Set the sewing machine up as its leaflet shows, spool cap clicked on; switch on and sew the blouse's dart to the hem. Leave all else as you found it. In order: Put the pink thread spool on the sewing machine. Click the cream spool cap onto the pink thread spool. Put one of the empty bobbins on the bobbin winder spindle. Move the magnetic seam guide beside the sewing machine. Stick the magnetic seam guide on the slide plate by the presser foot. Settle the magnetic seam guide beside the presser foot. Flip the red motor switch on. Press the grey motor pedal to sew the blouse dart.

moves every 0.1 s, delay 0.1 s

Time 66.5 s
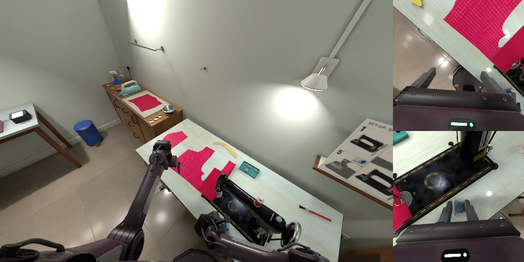C543 R542712289558580516527500404030e576621244 L462674349500600500599500489110e449623259

R499512499
R500506499
hold
hold
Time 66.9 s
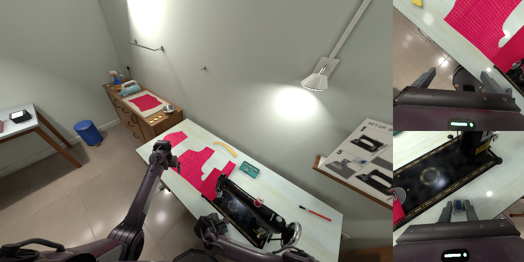C543 R542717289558580516528500404030e572623243 L462674349500600500599500489110e450623259

hold
R500499499500499500470
hold
hold
hold
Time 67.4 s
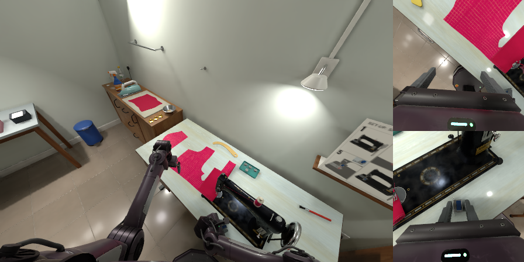C543 R542717289558580517528499404030e572622243 L462674349500600500599500489110e450623259

hold
hold
hold
hold
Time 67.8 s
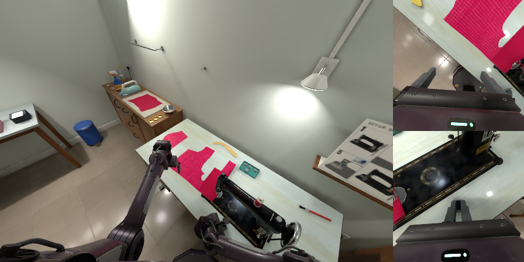C543 R542717289558580517528499404010e572622243 L462674349500600500599500489110e450623259

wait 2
R500488500
R499477504500498500500
R496480517500491500500
R492490530500485500500
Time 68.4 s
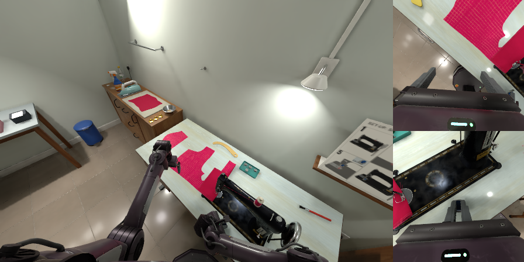C543 R541711291557580519532500405010e575621244 L462674349500600500599500489110e450623259

R490500537500482500500
R489504537501481500500e495495515
R490500531501482500500
R492495526500484501500
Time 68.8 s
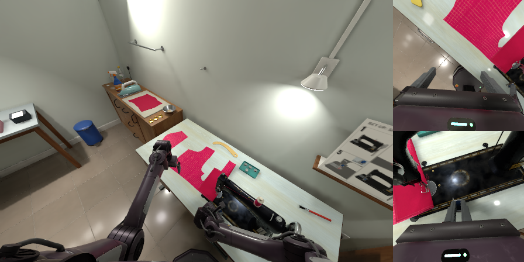C543 R536711308549579535559500419010e575619252 L462674348500600500599500489110e450623258

R495496525500486501500
R497499526500488500500
R500502521500493500500
R503504514
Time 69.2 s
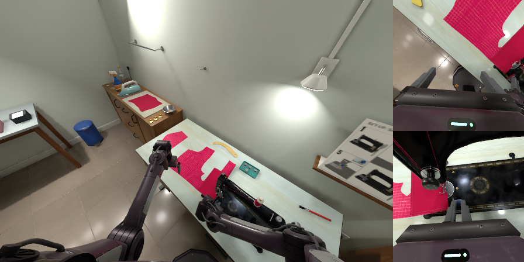C543 R535710319543580543571499430010e575617255 L462674348500600500599500489110e449623259

R503503506
R502500501
R501499499500499500500
hold
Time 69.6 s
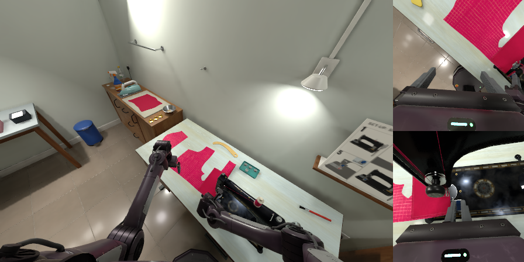C543 R536712321542580543572500430010e574617255 L462674348500600500599500489110e450623258

hold
hold
hold
R500503501
R500507503
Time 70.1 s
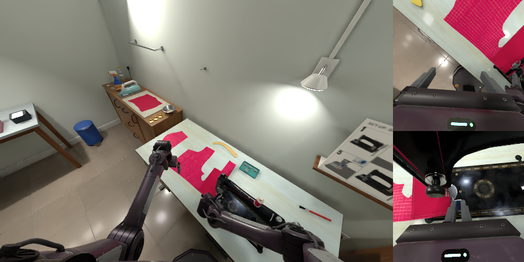C543 R536712322542580543572499431010e574617255 L462674348500600500599500489110e450623258

R499507503
R498506502
R499505501
R499503500
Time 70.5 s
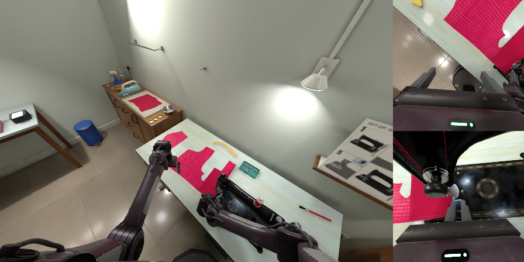C543 R535715323542580543572499431010e571618256 L462674348500600500599500489110e450623258

R500501499
R500500500500501500500
R499499500
hold
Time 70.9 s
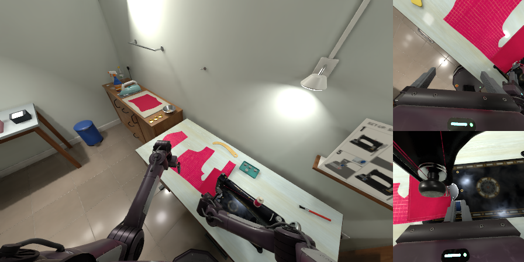C543 R535716323542580543572499430011e569618256 L462674348500600500599500489110e449623258

R499498499501500500510
R500497501501500501509 L500499498
hold
hold
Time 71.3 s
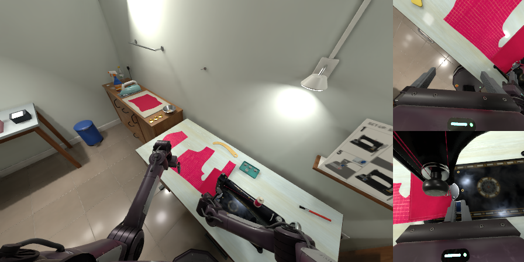C543 R535716323542580543572500430011e569618256 L462674348500600500599500489110e450623258

hold
hold
hold
R498495495
R495490491
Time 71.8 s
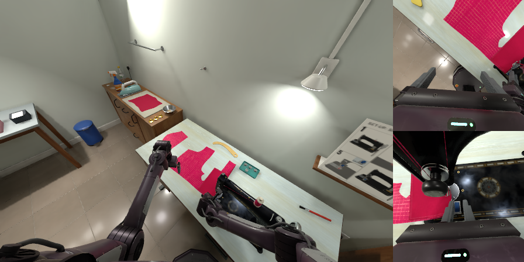C543 R535716323542580543572500430020e570618256 L462674348500600500599500489110e450623258

R494488490
R495489490
R497493494
R499497498
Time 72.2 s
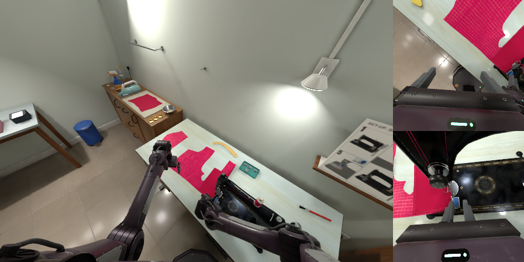C543 R533711320542580543572500430020e573618255 L462674348500600500599500489110e450623258

hold
hold
R500503505502500498500
R501506510503500497500
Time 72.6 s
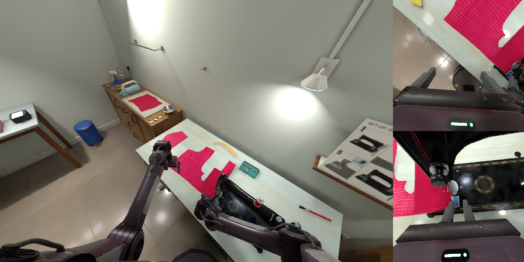C543 R532711319542580543572500430020e573618255 L462674348500600500599500489110e450623258

R502507509502500498500
R503507505501500499500
R504507502501500499500
R504505501
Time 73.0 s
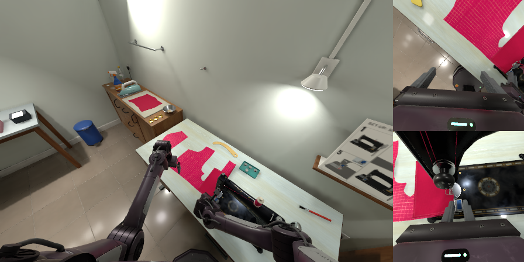C543 R533714323545577545572500430020e568618257 L462674348500600500599500489110e450623258

R502502500
hold
hold
R500499499500500500479
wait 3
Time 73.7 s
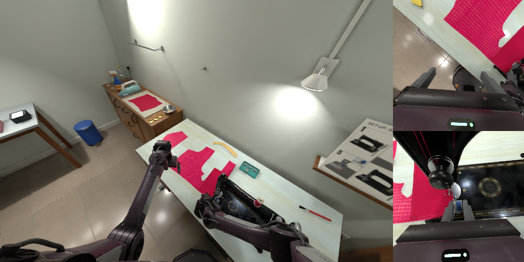C543 R534716324545577546572499430020e566618257 L462674348500600500599500489110e450623258

hold
hold
hold
hold
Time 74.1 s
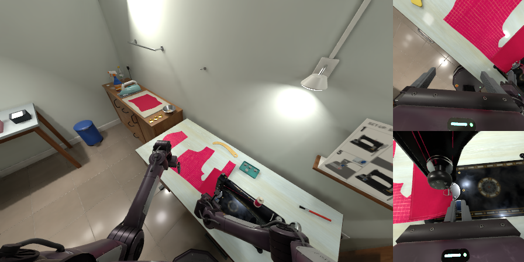C543 R534716324545577546572499430011e566618257 L462674348500600500599500489110e449623258

hold
R501499501
hold
hold
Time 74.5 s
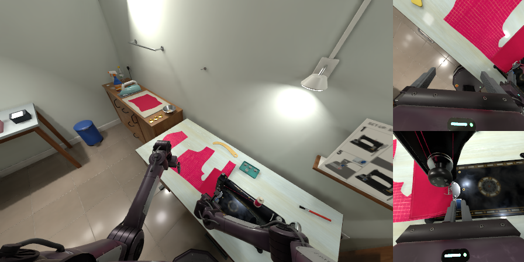C543 R534716324545576546572499431010e566618257 L462674348500600500599500489110e450623259

hold
hold
hold
hold
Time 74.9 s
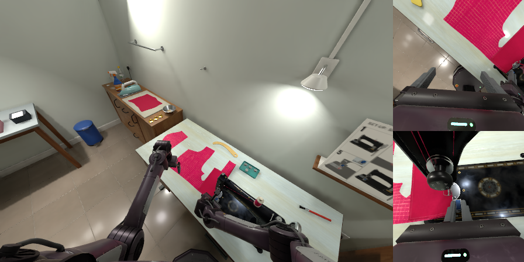C543 R534716323545577545572499430011e566618257 L462674348500600500599500489110e449623258

hold
R501498500
R505499500501500500500
R505499500
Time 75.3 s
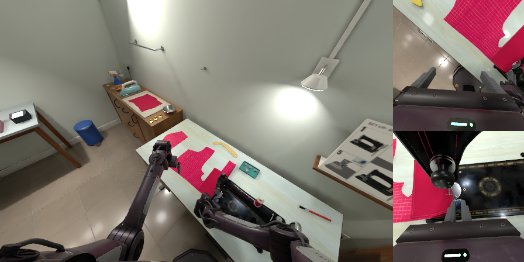C543 R534716324545577545572499430011e567618257 L462674348500600500599500489110e450623258

R504499500
R502499499
hold
hold
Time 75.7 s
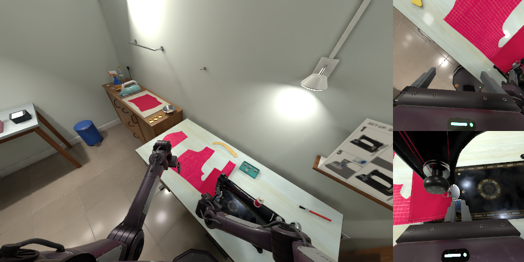C543 R535716324545577546572500431011e568618257 L462674348500600500599500489110e449623258

hold
R501500499
R501501498
hold
hold
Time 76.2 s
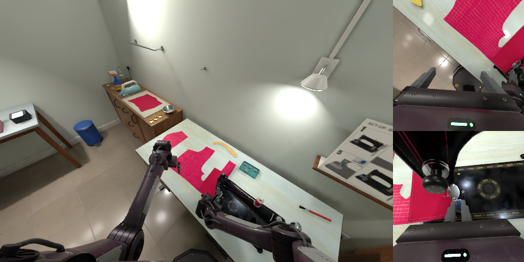C543 R535716324545577546572500431011e568618257 L462674348500600500599500489110e450623258

hold
R499500497
hold
R499500497
R499500498500500500510
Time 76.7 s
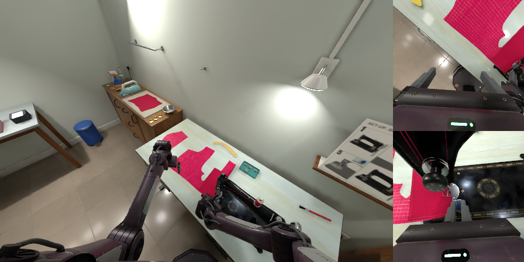C543 R535716323545577546572500431011e568618257 L462674348500600500599500489110e450623258

R500500498500500500508
hold
hold
hold
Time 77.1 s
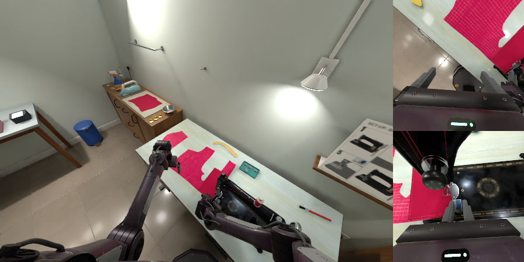C543 R535716323545577546572500431021e568618257 L462674348500600500599500489110e450623258

hold
hold
hold
R497492496
R495486493
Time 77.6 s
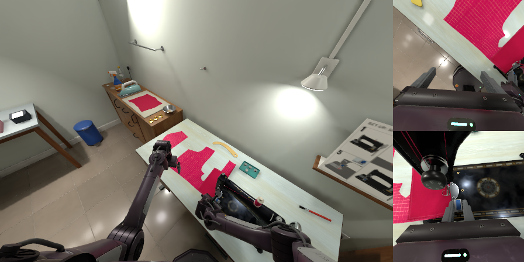C543 R535716323545577546572500431019e568618257 L462674348500600500599500489110e450623258

R493486490e508497503
R492490489e505498503
R495494492
hold
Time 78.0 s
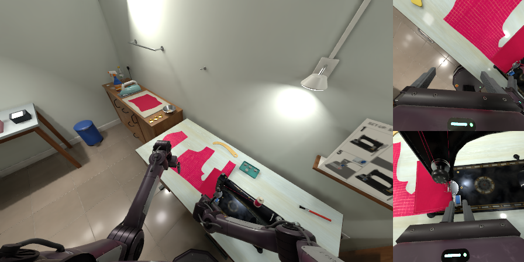C543 R531711319545577546572500431019e571617257 L462674348500600500599500489110e450623258

hold
hold
B497500498
B487502494
B474504489
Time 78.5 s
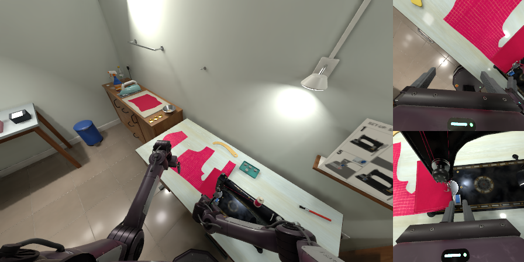C543 R531710318545577546572500431019e571617257 L462674348500600500599500489110e450623258

B462506485
B452508480
B444510477
B440510475
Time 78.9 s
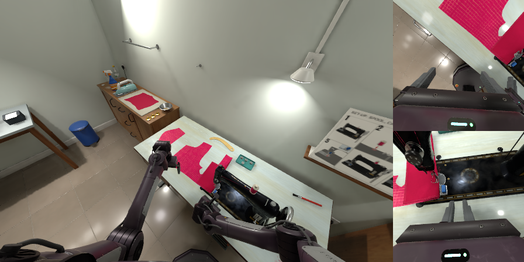C544 R531710317545577546572500431019e571617256 L462674347500600500599500489110e449623256

R500500501 B441510475
B444510476
B449509479
B457507482
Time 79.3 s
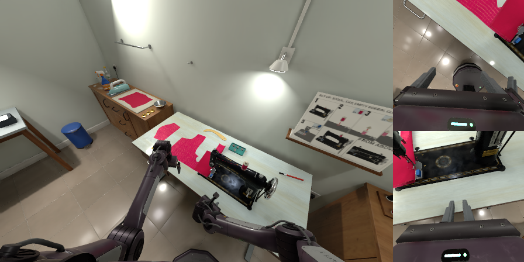C543 R531710319545576546572500431019e571617258 L462673349500600500599500489110e449623260

B469505486
B482503492
hold
hold
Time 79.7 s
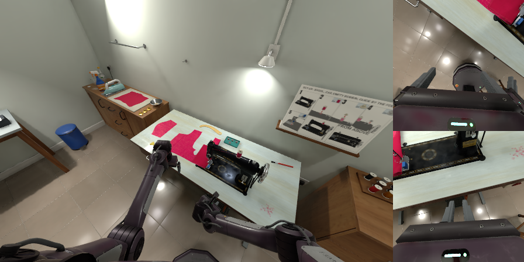C543 R532710321545576547572500431019e571617260 L462673350500600500599500489110e450623262

hold
hold
hold
hold
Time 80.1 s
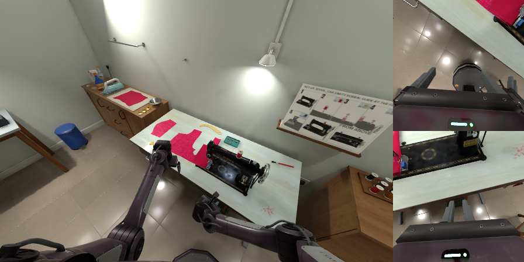C544 R531711318545577546572499431019e571617256 L462674348500600500599500489110e449622257

hold
hold
hold
hold
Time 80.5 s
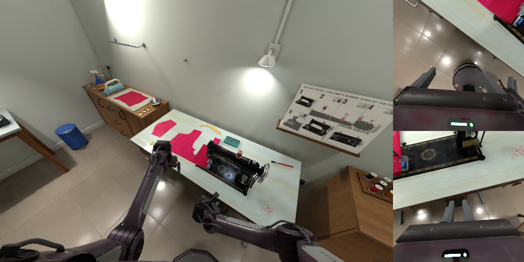C543 R532710319545576546572500431019e571617258 L462674349500600500599500489110e450623259

R510506490501502500481
R521512480501504500500
R532519472501506499500
R540523468502509498500
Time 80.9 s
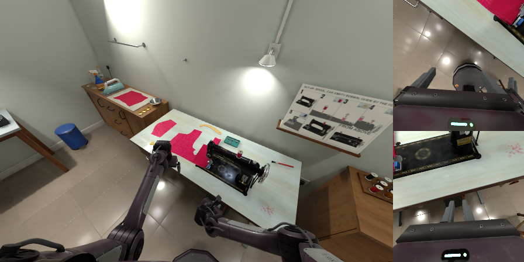C543 R536713315546576545570500429012e574618255 L462674348500600500599500489110e450623258

R546524467502512497500
R547523469503513497500
R548522469503514496500
R548521468502513496500e504504484
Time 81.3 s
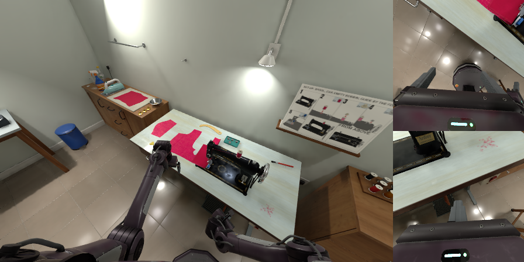C543 R555724301556573539557500418000e577620248 L462674348500600500599500489110e449623259

R545519465501510498500e509502484
R541517464500506500500
R535514468500503500500
R529510476500501500500
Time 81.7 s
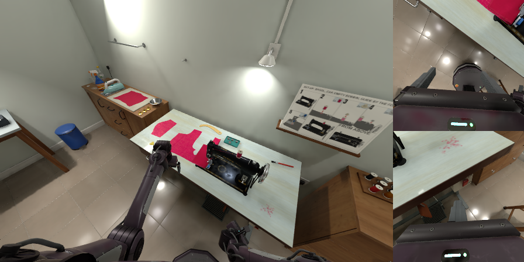C543 R575733286564570531544500410000e581621240 L462674348500600500599500489110e450623259

R521506488
R514503497
R506501501
hold
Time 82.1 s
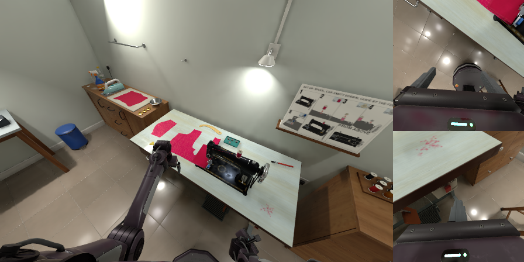C543 R584736281564570531543500410000e584621236 L462674349500600500599500489110e449623259

hold
hold
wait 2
R499499501
hold
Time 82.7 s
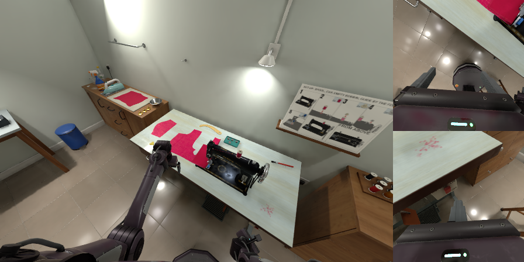C543 R585736281564570530543500410000e584621236 L462674349500600500599500489110e449623259

hold
hold
R506500507
R511499514
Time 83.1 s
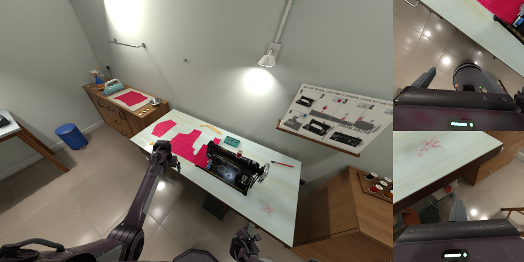C543 R585736281564570530543500410000e584621236 L462674349500600500599500489110e449623259

R511499514
R508500510
R506499508500500501500
R504499506
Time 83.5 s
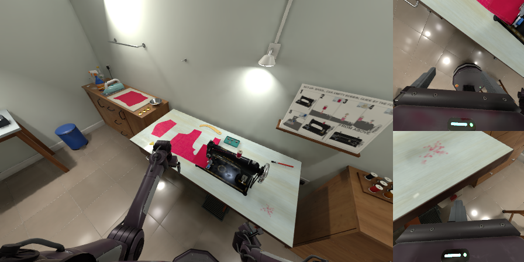C543 R590736288564571530543500410000e584620238 L462674349500600500599500489110e449623259

R503499504
R502499502
R498500496
R493500489
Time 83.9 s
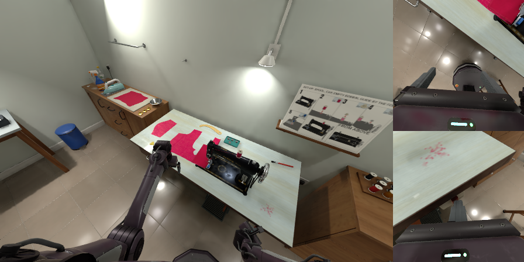C543 R590736288564571530543500410000e585620239 L462674349500600500599500489110e450623259

R490500485e500500499
R491499486e500500499
R495499492e499501499
R497500496
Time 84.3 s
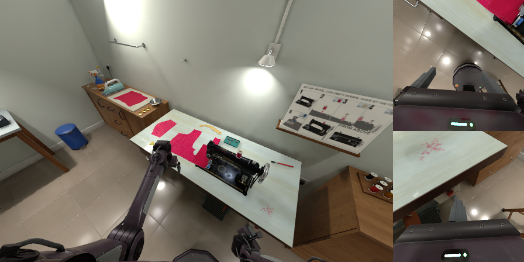C543 R587736283564571530543500410000e585620237 L462674349500600500599500489110e449623259

hold
hold
R505499507
R509498514
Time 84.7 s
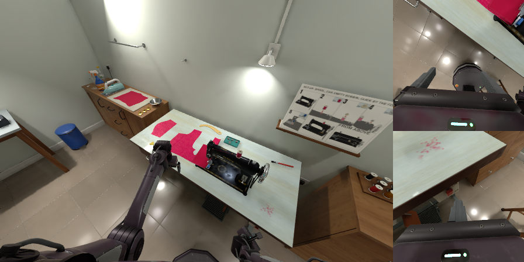C543 R587736283564571530543500410000e585620237 L462674349500600500599500489110e449623259

R510498513
R507499509
R505499507
R504499507
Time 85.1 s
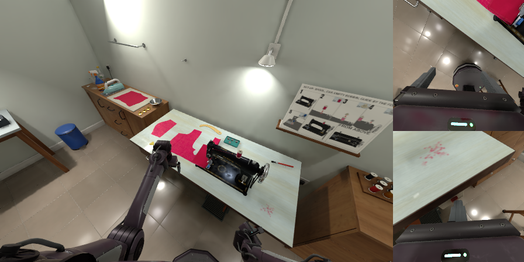C543 R590736288564571530543500410000e585620238 L462674349500600500599500489110e449623259

R504500507
hold
hold
hold
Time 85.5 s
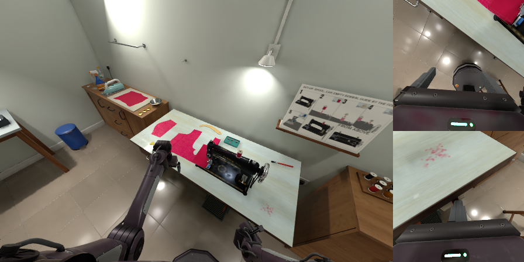C543 R591736289564571530543500410000e585620239 L462674349500600500599500489110e450623260

hold
R496500495
R491500487
R488500482
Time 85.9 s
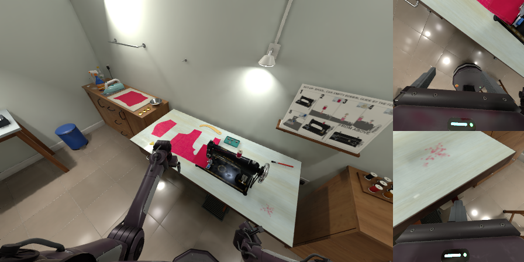C543 R590736288564571530543500410000e585620239 L462674349500600500599500489110e449623259

R489500484
R493499489
R497499496
hold
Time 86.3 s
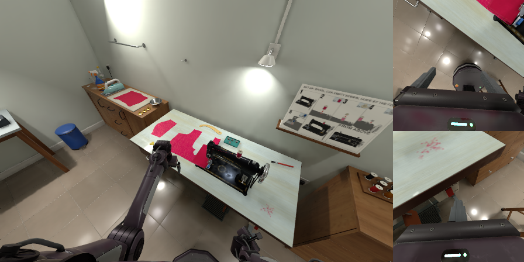C543 R586736282564571530543500410000e585620236 L462674349500600500599500489110e449623259

hold
hold
R500501499e501501503 L500501499
R500505499e501505503 L499505498e500505502
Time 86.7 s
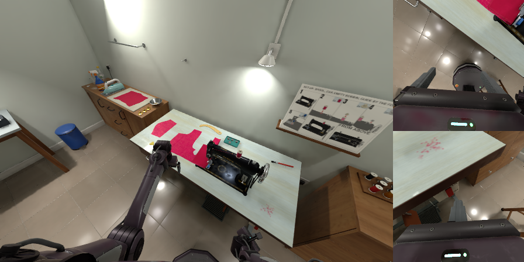C543 R586736282564571530543500410000e584620236 L462674349500600500599500489110e449623259

R500509499e500510501 L499509498e500510502
R499513499e500515501 L500513499e501514502
R499517499e500518501 L500517500e501518502
R500520500e498521501 L500520499e500520502
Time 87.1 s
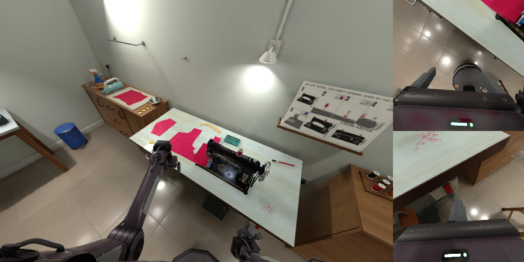C543 R586736282564571530543500410000e585619237 L462674349500600500599500489110e449622259

R500523500e495522500 L500523499e500520502
R499525499e492523500 L499525499e501520501
R500522499e496521501 L499522499e501520501
R500519499e500520501 L499519499e500519502
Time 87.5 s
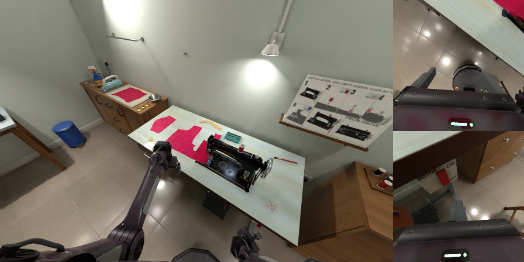C543 R586738282564571530543500410000e583620237 L462676349500600500599500489110e449622259

R500518499e500520501 L500518499e500519502
R500519499e499520500 L500519499e500519502
R500519500e500520501 L500518499e500519502
R500519500e499520501 L500519499e500520502
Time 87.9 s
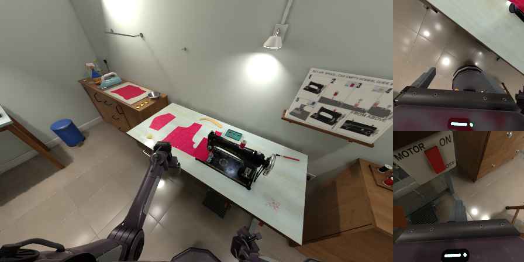C543 R586738282564571530543500410000e583620237 L462676349500600500599500489110e449622259

R500518499e500520500 L499519499e500519502
R499518499e500519500 L499518499e500519502
R500520499e498520501 L500519499e500519502
R500520500e498520501 L500520499e501519502
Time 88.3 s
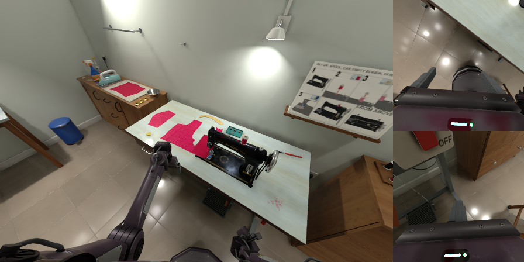C543 R586738282564571530543500410000e583620237 L462675349500600500599500489110e449622259

R499518499e500520501 L500519499e500519501
R499518499e501519501 L500518499e500519501
R500518500e500520500 L499518499e500519502
R500519500e499520500 L500519499e500519502
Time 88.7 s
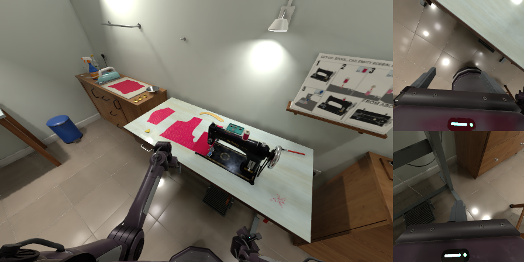C543 R586738282564571530543500410000e583620237 L462676349500600500599500489110e449622259

R500519499e499520501 L500519499e500519502
R500518499e500519501 L500518499e500519501
R500519499e499520500 L499518499e500519501
R500519500e498520500 L500520499e501519502
